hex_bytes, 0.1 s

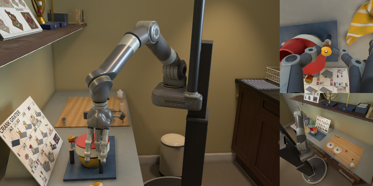R -149 523 994, -1 99 11, -5 11 -99, 23, tips 0 -24 175, 30 112 167, 0 22 177, -30 114 166. Base. Camera 672, 1 28 96, 100 -3 0

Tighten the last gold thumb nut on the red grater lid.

8008008007F77F3A61F2E8008008008007EA81280080F8008007EA811800800800
